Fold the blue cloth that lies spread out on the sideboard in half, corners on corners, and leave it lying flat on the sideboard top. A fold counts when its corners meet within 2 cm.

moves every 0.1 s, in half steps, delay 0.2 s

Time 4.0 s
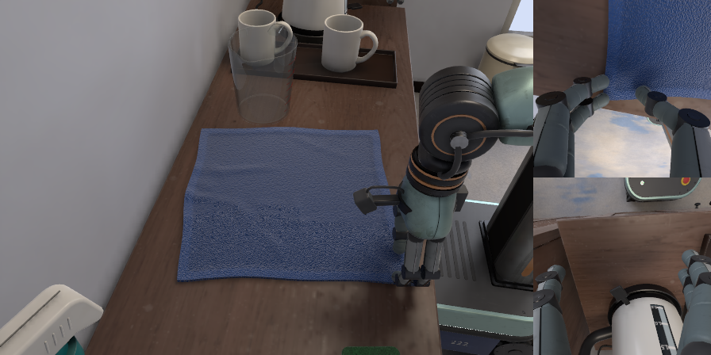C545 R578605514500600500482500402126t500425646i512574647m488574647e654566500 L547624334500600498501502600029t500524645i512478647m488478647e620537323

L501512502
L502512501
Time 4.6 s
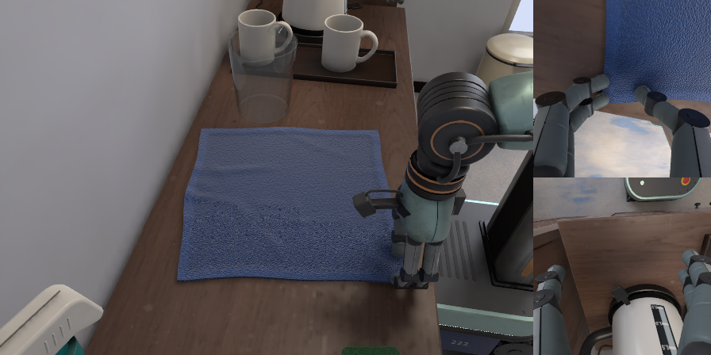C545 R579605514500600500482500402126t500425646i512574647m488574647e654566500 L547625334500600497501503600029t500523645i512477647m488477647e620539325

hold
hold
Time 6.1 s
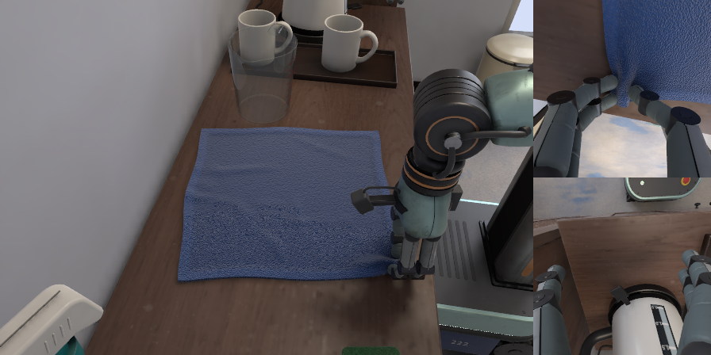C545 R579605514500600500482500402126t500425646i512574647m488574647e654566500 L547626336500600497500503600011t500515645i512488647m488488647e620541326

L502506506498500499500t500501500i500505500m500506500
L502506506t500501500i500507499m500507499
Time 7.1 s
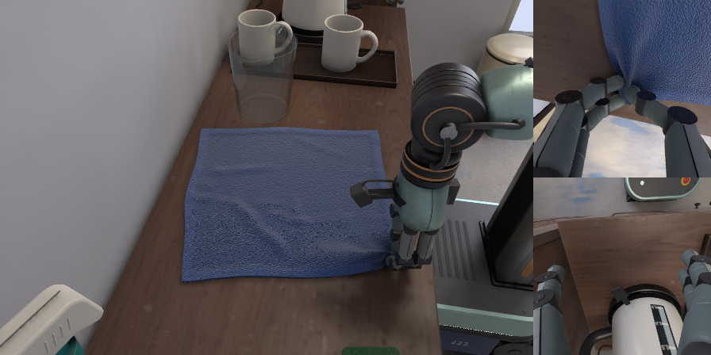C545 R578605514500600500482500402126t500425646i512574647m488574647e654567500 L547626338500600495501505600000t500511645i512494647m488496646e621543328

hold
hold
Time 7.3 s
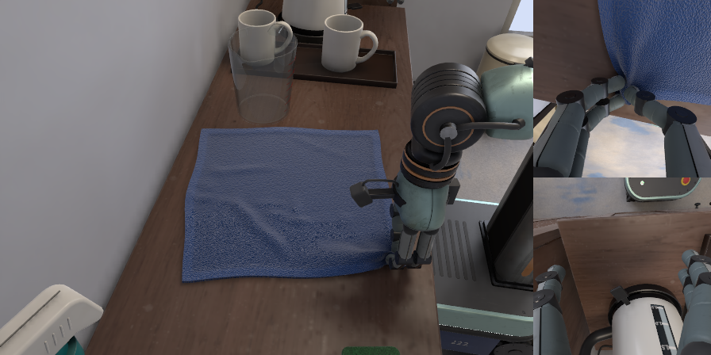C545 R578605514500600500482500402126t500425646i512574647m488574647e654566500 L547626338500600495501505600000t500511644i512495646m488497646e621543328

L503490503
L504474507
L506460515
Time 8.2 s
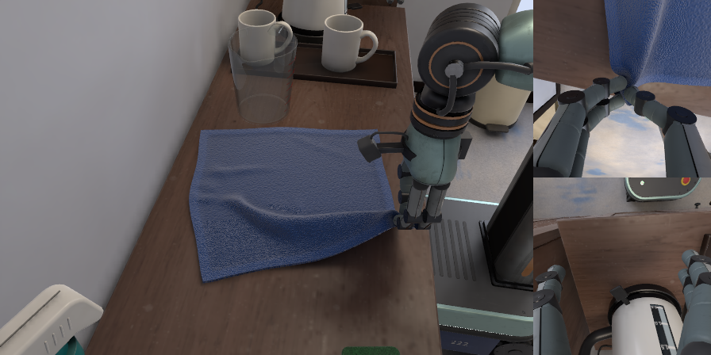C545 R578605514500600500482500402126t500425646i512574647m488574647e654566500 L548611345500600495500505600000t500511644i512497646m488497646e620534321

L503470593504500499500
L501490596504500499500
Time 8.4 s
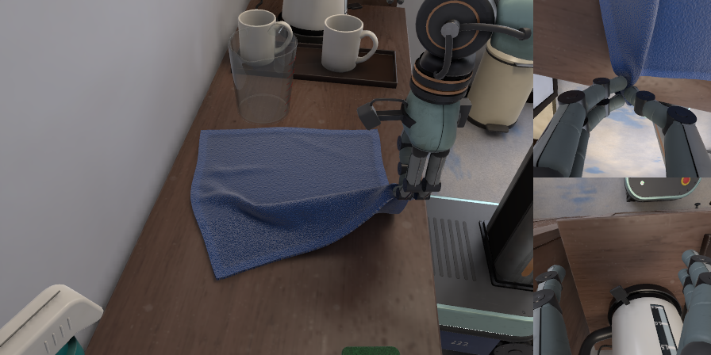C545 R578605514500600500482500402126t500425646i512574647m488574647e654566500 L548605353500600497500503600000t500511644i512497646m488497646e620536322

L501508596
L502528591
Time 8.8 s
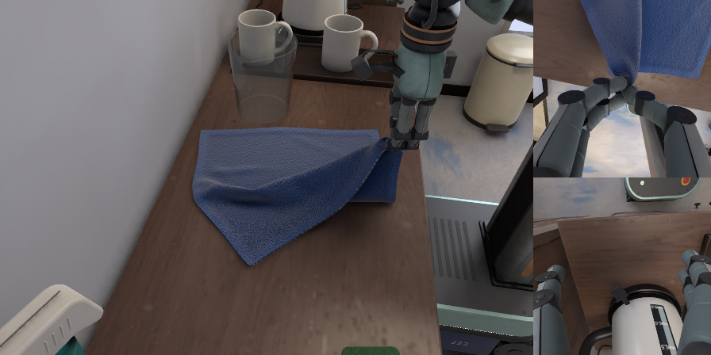C545 R578605514500600500482500402126t500425646i512574647m488574647e654566500 L548603375500600499500501600000t500511644i512497646m488497646e622559351

L503562558
L502562543502500501500
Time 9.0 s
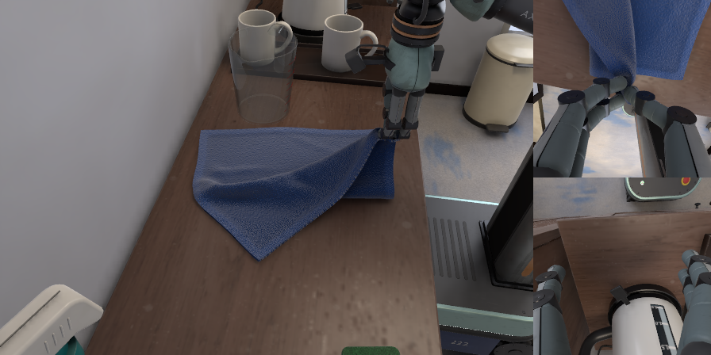C545 R578605514500600500482500402126t500425646i512574647m488574647e654566500 L549606382500600499500501600000t500511644i512497646m488497646e623563358

L503554530
L502542522
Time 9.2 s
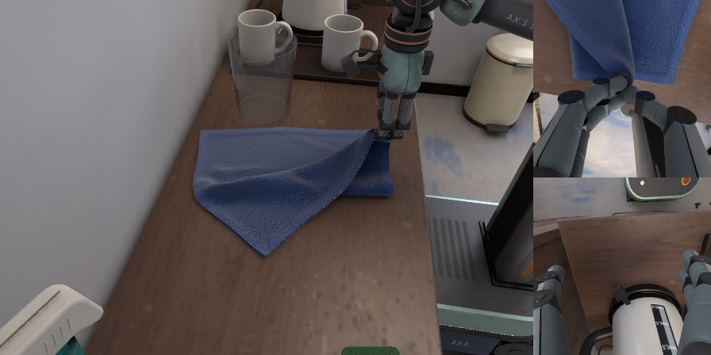C545 R578605514500600500482500402126t500425646i512574647m488574647e654566500 L549613388501600499500501600000t500511644i512497646m488497646e625566370

L503530516
L500518508
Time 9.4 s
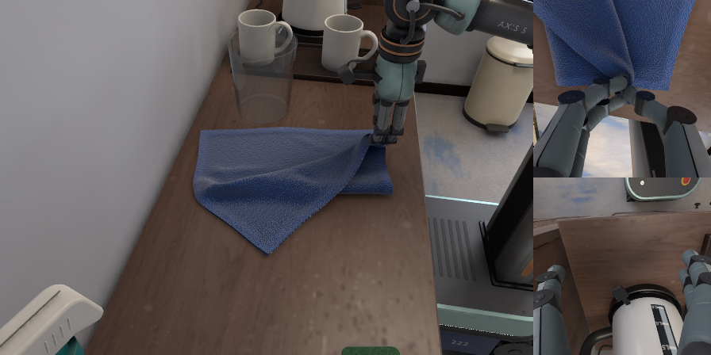C545 R578605514500600500482500402126t500425646i512574647m488574647e654566500 L549618391500600500500500600000t500511644i512497646m488497646e626566375

hold
hold
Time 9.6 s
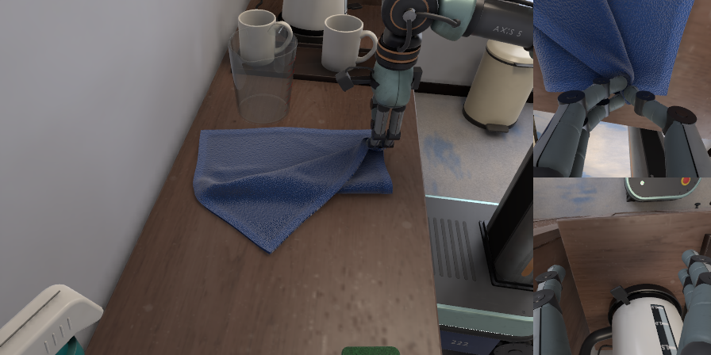C545 R578605514500600500482500402126t500425646i512574647m488574647e654566500 L549622393500600500500500600000t500511644i512497646m488497646e626567377

L502500499
hold
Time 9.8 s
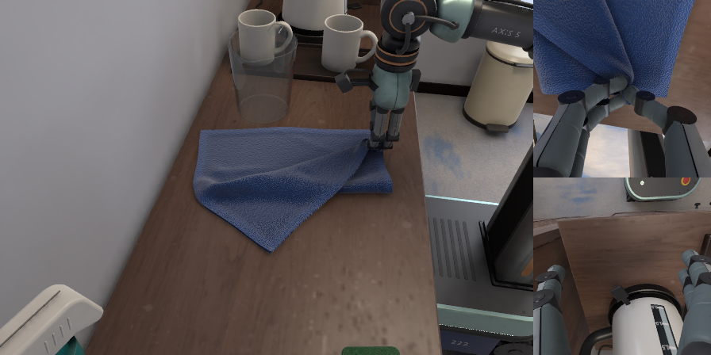C545 R578605514500600500482500402126t500425646i512574647m488574647e654566500 L549622394500600500500500600000t500511644i512497646m488497646e627567378

hold
L502502499
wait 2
L502502501t500481490i500514492m500515492
L502502506t500493496i500501497m500502497
L503500510t500508500i500486500m500487500
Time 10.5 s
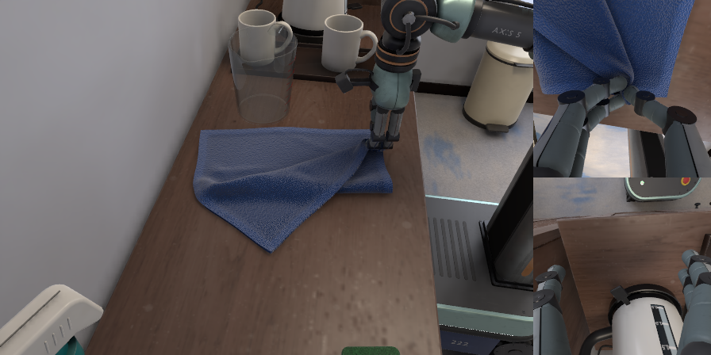C545 R578605514500600500482500402126t500425646i512574647m488574647e654566500 L549622394500600500500500600000t500511644i512497646m488497646e627567378

L501498510t500513501i500481501m500481500
L502494512t500515502i500481501m500481501
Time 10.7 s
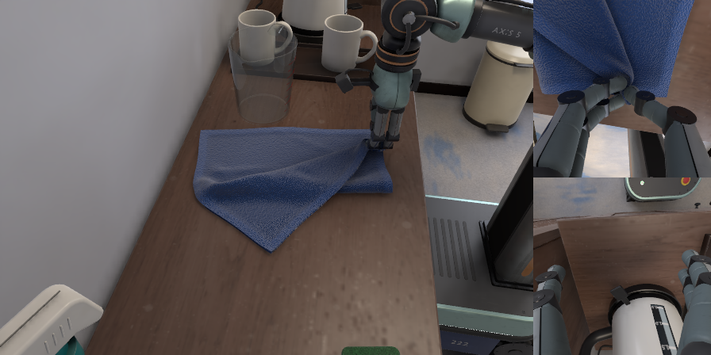C545 R578605514500600500482500402126t500425646i512574647m488574647e654566500 L549622394500600500500500600000t500511644i512496646m488496646e627567378

L499486511t500509502i500489501m500488501
L489476505t500503501i500496501m500496501
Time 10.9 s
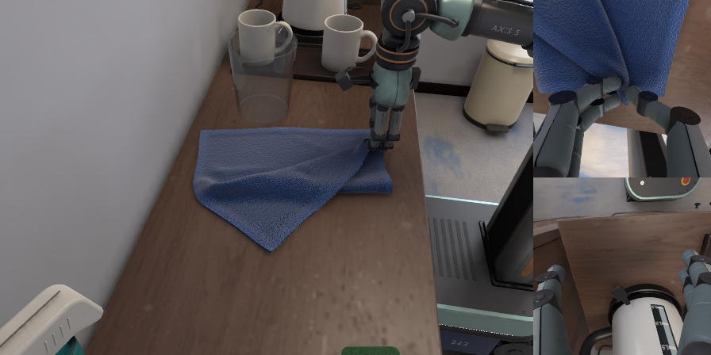C545 R578605514500600500482500402126t500425646i512574647m488574647e654566500 L549622395500600500500500600011t500516644i512487645m488488646e627567380

L477464501
L461458489500496500500i500501500m500501500
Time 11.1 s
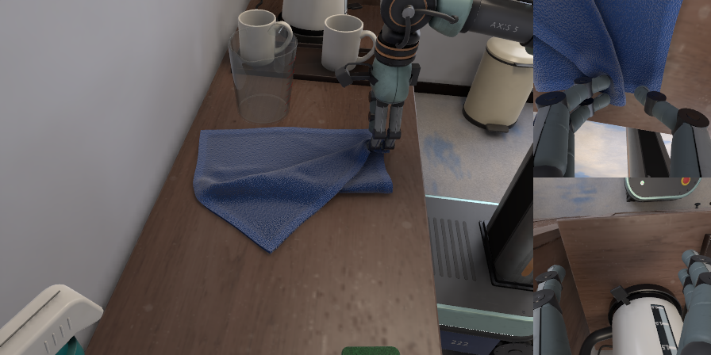C545 R578605514500600500482500402126t500425646i512574647m488574647e654566500 L549621396500600500500500600029t500524645i512477646m488477646e627567381

L451458475500488500500
L444470458499478498500
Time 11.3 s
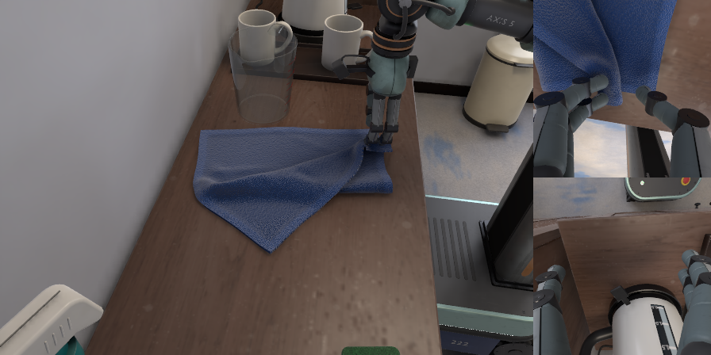C545 R579605514500600500482500402126t500425646i512574647m488574647e654566500 L546617396500600500500500600031t500524646i512477647m488477647e624567381

L441482440498468499500
L442492432498464501500
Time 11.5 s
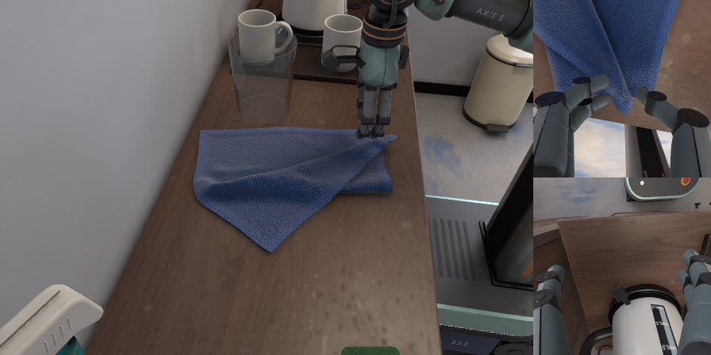C545 R578605514500600500482500402126t500425646i512574647m488574647e654566500 L541613394500600500497500600030t500524646i512477647m488477647e618567378

L446498431500464500500
L447500432500464500500
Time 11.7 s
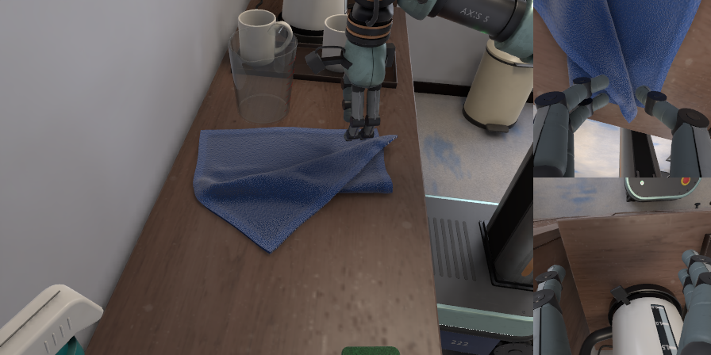C545 R578605514500600500482500402126t500425646i512574647m488574647e654566500 L533610387501600499483501598030t500524646i512477647m488477647e608565369

L447502432498464501500
L447502434498464501500
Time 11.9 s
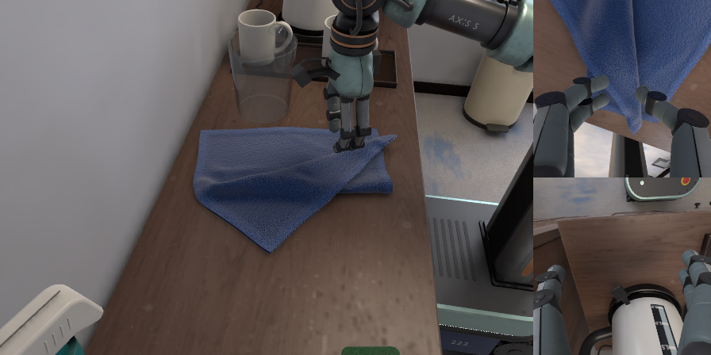C545 R578605514500600500482500402126t500425646i512574647m488574647e654566500 L529610381501600499473501596030t500524646i512477647m488477647e605563365

L447502434498466501500
L447500434498464501500
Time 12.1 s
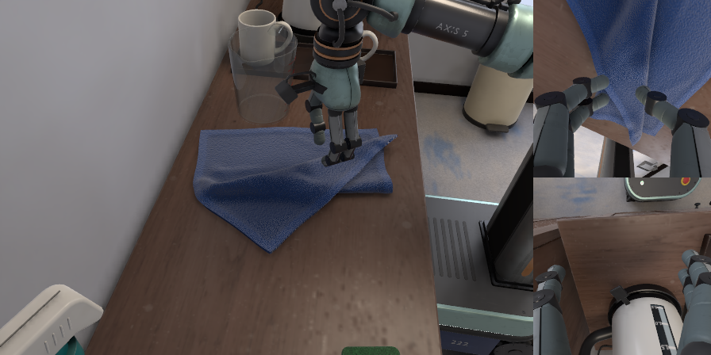C545 R578605514500600500482500402126t500425646i512574647m488574647e654566500 L523610374501600499460501592030t500524646i512477647m488477647e600561361

L449502434498464501500
L450504438499466502500
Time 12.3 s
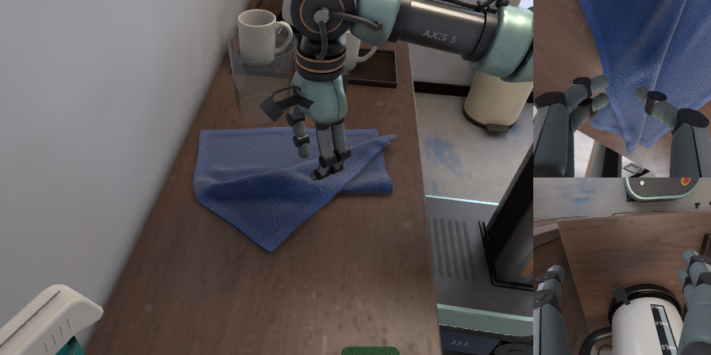C545 R578605514500600500482500402126t500425646i512574647m488574647e654566500 L516610365502600499446502584030t500524646i512477647m488477647e592556356

L453510439498468501500
L464524455500476500500
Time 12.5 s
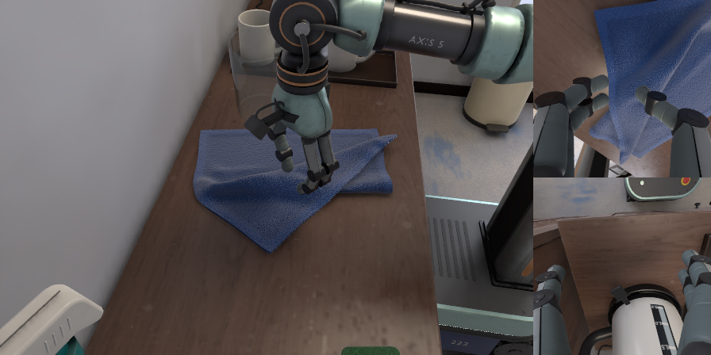C545 R578605514500600500482500402126t500425646i512574647m488574647e654566500 L512610360502600499438502579030t500524646i512477647m488477647e590555355

L474538468498484501500
L489542484499492502500
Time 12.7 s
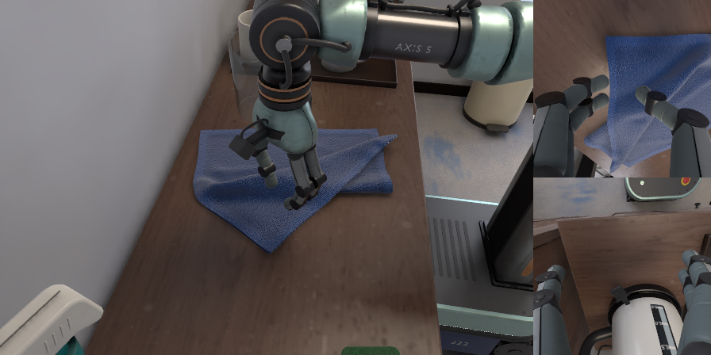C545 R578605514500600500482500402126t500425646i512574647m488574647e654566500 L506611354502600499429503571030t500524646i512477647m488477647e585552354

L499536496
L502520501
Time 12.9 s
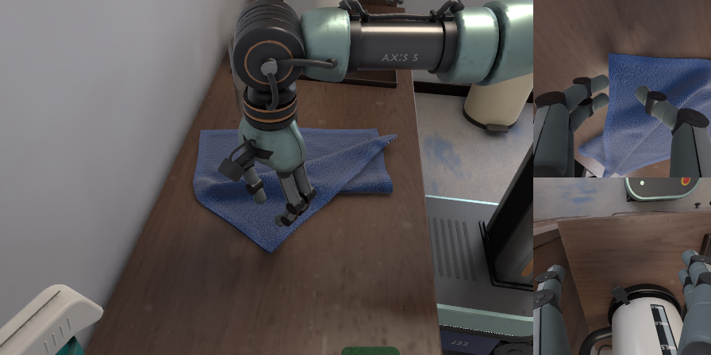C545 R578605514500600500482500402126t500425646i512574647m488574647e654566500 L503615350503600499425503566030t500524646i512477647m488477647e581550355

hold
hold
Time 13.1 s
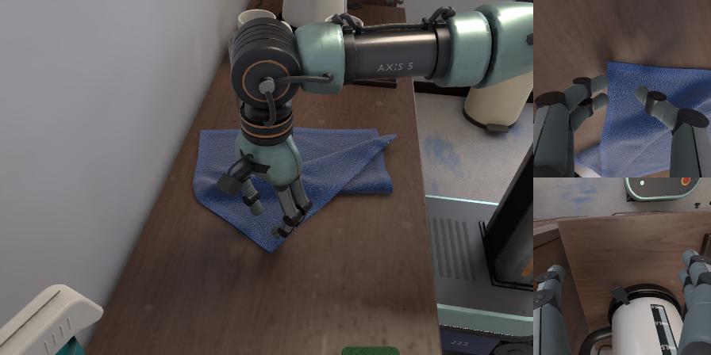C545 R578605514500600500482500402126t500425646i512574647m488574647e654566500 L503619349502600499424502565030t500524646i512477647m488477647e580550356

hold
hold
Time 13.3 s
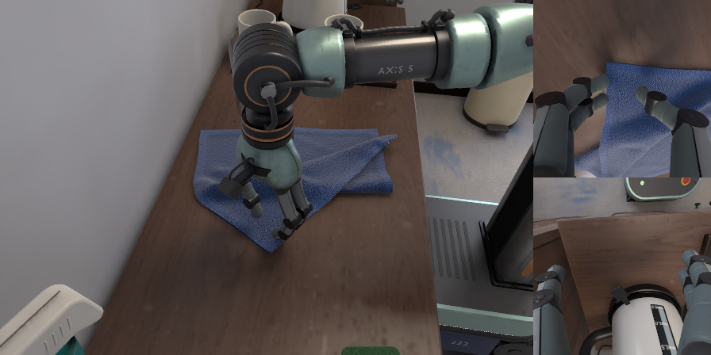C545 R578605514500600500482500402126t500425646i512574647m488574647e654566500 L503620349502600498424502565030t500524646i512477647m488477647e580550356

L502504501
L502508501
L502510499500498500500
L502510499
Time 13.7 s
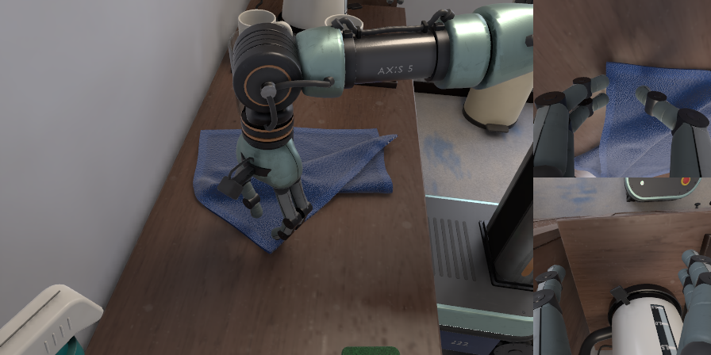C545 R578605514500600500482500402126t500425646i512574647m488574647e654566500 L503620349502600498424502565030t500524646i512477647m488477647e580550356

L502510501
L502510501
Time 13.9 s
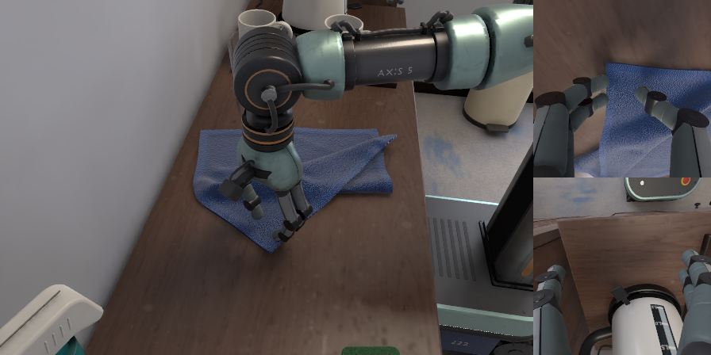C545 R578605514500600500482500402126t500425646i512574647m488574647e654566500 L503621349502600498424502565030t500524646i512477647m488477647e580550357

L502510499
L502510499
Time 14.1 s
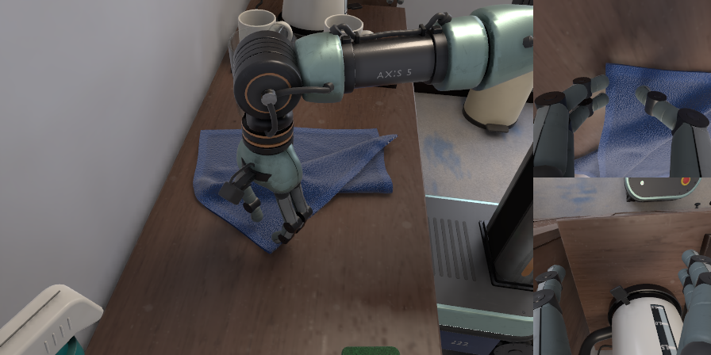C545 R578605514500600500482500402126t500425646i512574647m488574647e654566500 L503622349502600498423502564030t500524646i512477647m488477647e580550357

L502512501
L502512501
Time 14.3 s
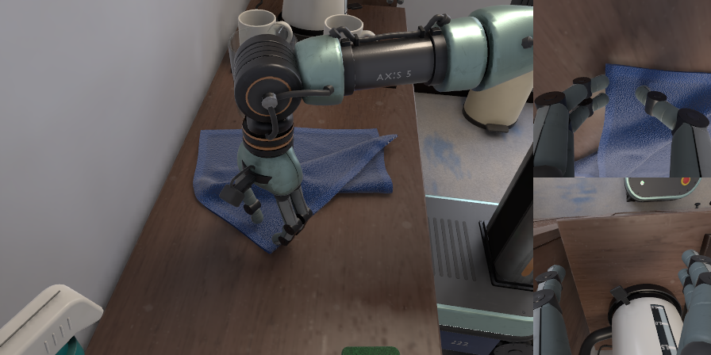C545 R578605514500600500482500402126t500425646i512574647m488574647e654566500 L503623349502600498423502564030t500524646i512477647m488477647e580550357

L502512501
L502510501
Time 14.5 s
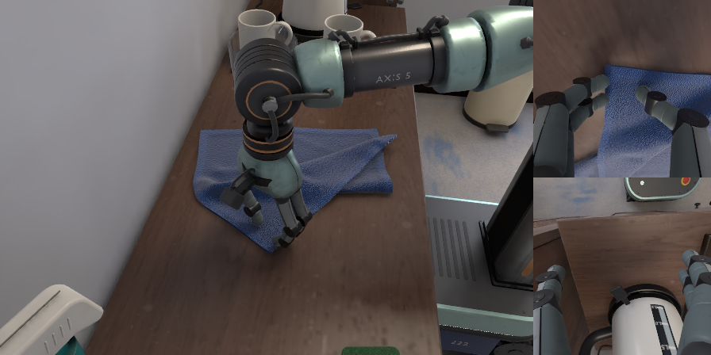C545 R578605514500600500482500402126t500425646i512574647m488574647e654566500 L503624349502600498424502564030t500524646i512477647m488477647e580550358

L502510501
L502500501
